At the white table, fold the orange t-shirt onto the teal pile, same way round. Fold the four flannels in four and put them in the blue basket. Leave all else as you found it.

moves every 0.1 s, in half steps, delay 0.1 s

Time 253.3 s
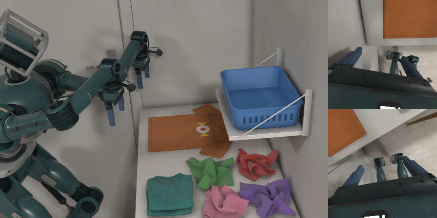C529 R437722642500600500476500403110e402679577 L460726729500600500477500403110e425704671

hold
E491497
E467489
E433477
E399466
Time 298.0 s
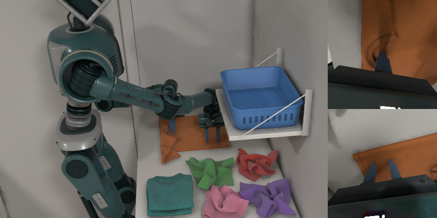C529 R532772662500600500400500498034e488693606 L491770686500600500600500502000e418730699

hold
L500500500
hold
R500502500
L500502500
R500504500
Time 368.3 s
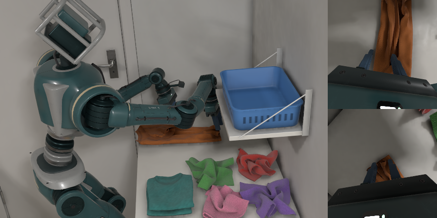C529 R540760671517598494456502410032e502703605 L498758696535592484466497406036e412741714

R487502492506532511500 L521500505501518496500
R489500492508532511500 L522500503501518496500
R489502492509532509500e500516488 L524500504501516496500
R489502494507532509500 L526500502501516496500
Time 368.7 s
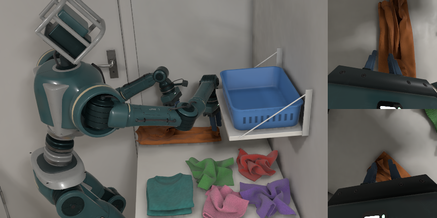C529 R537760669508600496436502423032e502705603 L502758697535592481455498411032e414738715

R489502494506532511500 L526500500501516496500
R491500495508532511500 L526502500501516496500
R493502495509532509500 L528500500499518496500
R492502497513532508500 L531502497498518498500
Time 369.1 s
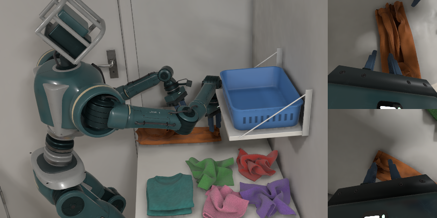C529 R535761668500600501420501441032e502708600 L508758697535591476444500417032e419735715

R494504497515530506500 L534504491498518498500
R496506497517530507500 L540508488498520498500
R496508497517530507500 L543512484498520498500
R496510497517530509500 L547514481498520498500
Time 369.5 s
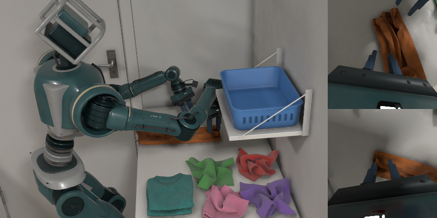C529 R534761668497599511410502457032e502712594 L515759695532590471434499425032e426731713

R496510497517530509500 L552514477498520498500
R496510497517530507500 L556514478498520498500
R496510497517528507500 L554516476498518498500
R498510498514522504500 L546514479500516498500
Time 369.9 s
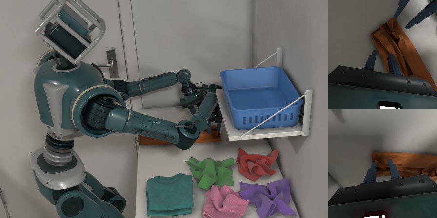C529 R533764667496597524402501478032e501717587 L526763691529589465424499435032e437722707

R500508500510516503500 L535510483500512498500
R500504500506510503500 L520504491
hold
hold
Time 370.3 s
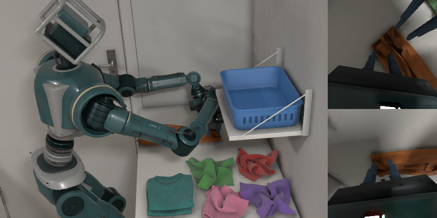C529 R533765667496595531401500489032e500718584 L532764688527589463420500441032e442716703

hold
R505512505 L506512499
R511524510 L512522498
R512532512 L516526498
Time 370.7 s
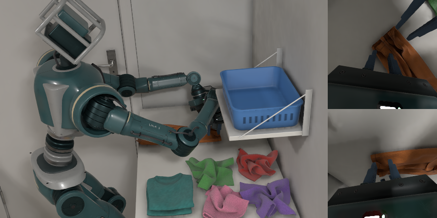C529 R534766667496595531401500489032e500719586 L533766688527589463420500440032e443715701

R510528512500500498500 L514522500
R507518507 L508514499
hold
hold
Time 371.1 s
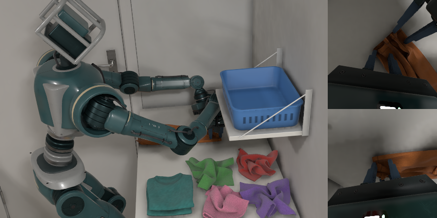C529 R536771669497595531401500489032e499719588 L535770688527589463420500440032e446711698

hold
R500502500 L500502500
R500504500 L500506500
R500508500 L500508500
R500508500 L500508500
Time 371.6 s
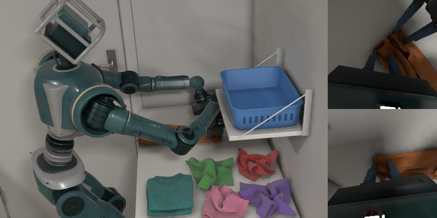C529 R536771669497595531401501489032e499720588 L535770688527589464420500440032e446711698

R500510500 L500510500
R500510500 L500510500500500500497
R500510500 L500510500502500500509
R500512500
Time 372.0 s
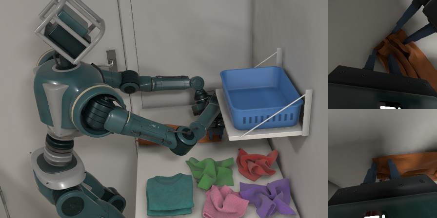C529 R536773669497595531401501489032e499720588 L535771688527589463420500440032e447710698

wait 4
L500512500
R500510500
hold
hold
R500510500500500502497 L500512500500500500497
L500510500
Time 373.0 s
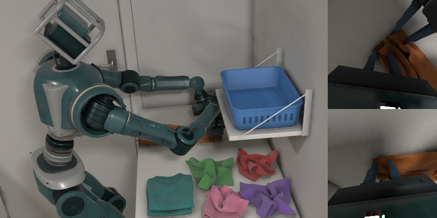C529 R536773669497595531401501489032e499720588 L535771688527589463420500441031e447710697

hold
R500510498498500500497 L500512502502498500497
hold
R500510498500500500497 L500510502500500500497
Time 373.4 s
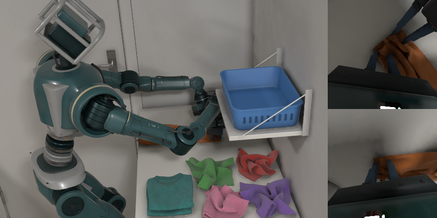C529 R536773670497595531401501488025e499720588 L535771687527589464420500440024e447710698

hold
R500512498498500502497 L500512502502500500497
R500512498498500502500
R500512498498500502497 L500510502502500500497
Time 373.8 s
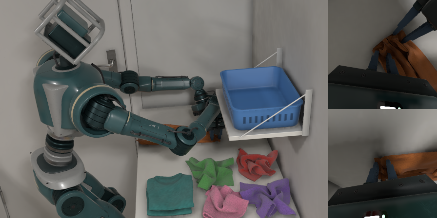C529 R536773670497595531401501488022e499720588 L535771687527589463420500440021e447710698

hold
R500512498498500500497 L500512502500500500497
hold
R500510498500500502497 L500512502502498502497
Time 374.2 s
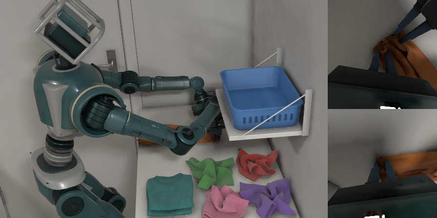C529 R536773670497595531401501488016e499720588 L535771687528589463420500441014e446710698

R500510498500500502500
R500512498500500502497 L500512502502500500497
L500510502
R500512498498500500497 L500510502500500500497
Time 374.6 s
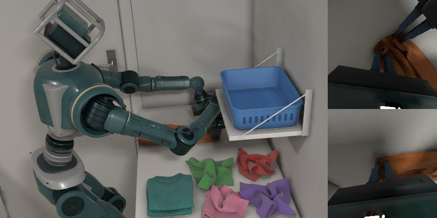C529 R536773670497595532401501488013e499720588 L535771687527589463420500441012e447710698

hold
R498512498498500502497 L500512502502500500497
hold
R500510498498500502497
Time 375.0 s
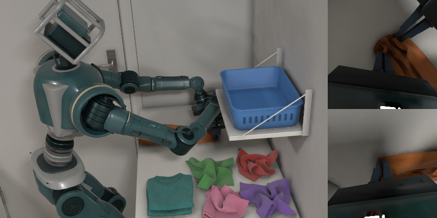C529 R536773670497595531401501488007e499720588 L535771687528589464419501441004e446710698

hold
R500512498
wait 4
R498510498500500500500 L499510508500498500500
R498506498500502498500 L498508514501498496500
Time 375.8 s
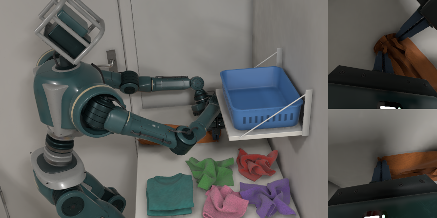C529 R536773670497595531401501488003e499720588 L535771688528589464420501440004e446711698

R499504496499502496500 L497506522501500494500
R497500495499500494500 L496504530501500492500
R497496493499500494500 L495502532500500490500
R497492495499500494500 L495500532500500488500
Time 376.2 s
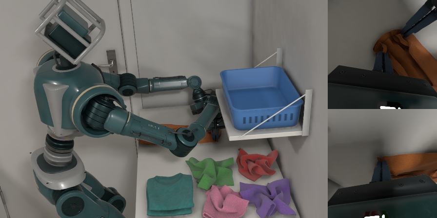C529 R535772669501595531401505488003e499721586 L535770693533587464420506440004e442716703

R499490496499500492500 L496498530500500488500
R499490496501502492500 L495498532502498488500
R499490496501502492500 L496496530502498488500
R496490497499500494500 L496494530500500490500
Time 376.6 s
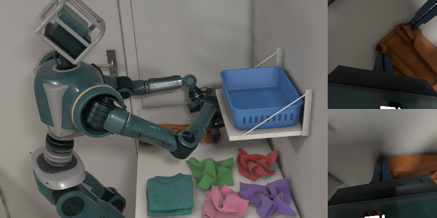C529 R535770668507595531401510489003e499721583 L534769699541584464421513440004e437722708

R498492498499500494500 L498494524499500492500
R498494498 L500498516499500494500
L499500510501500496500
hold
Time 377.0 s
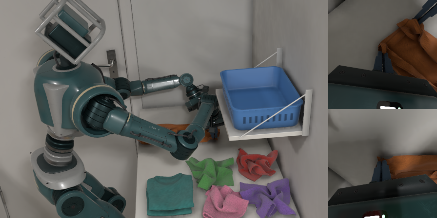C529 R534769667509595531401513489003e499720582 L533769703545582464422516440004e434723710

hold
hold
R496490499500500498500 L498490500
R492478499 L492478499
R486464500499500496500 L486464500
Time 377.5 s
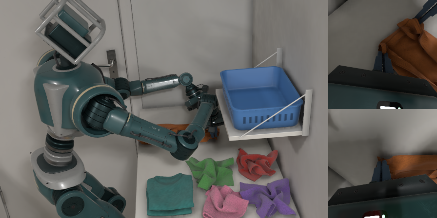C529 R533766667510594531402514489003e500720581 L532765702545582464422516440004e433724711

R482456501499500496500 L480458499
R478452501501500496500 L478454499
R476452500501498496500 L474454498
R469456501499498496500 L472454500
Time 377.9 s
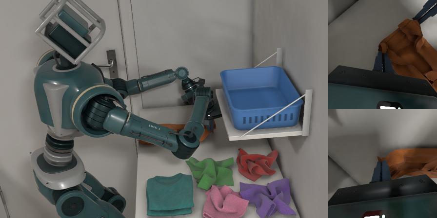C529 R528756668513594531402518488003e501718579 L527756702545582464422517440004e430726714

R465458501499500494500 L468458499500502498500
R464462501501500494500 L464464499
R460466500501500494500 L460468500500500498500
R457472502499500494500 L458472500501500496500
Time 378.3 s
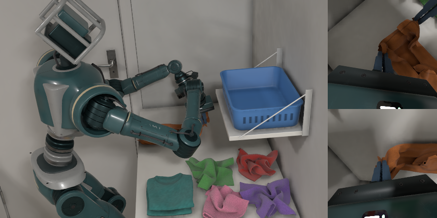C529 R521749668517593532403522489003e502716578 L520749702546581464422518440004e424729718

R453474501499500492500 L454474499501500492500
R451476501499500492500 L452478499499500492500
R451480501499500492500 L452480499499502492500
R449484500499500494500 L452482499499502492500
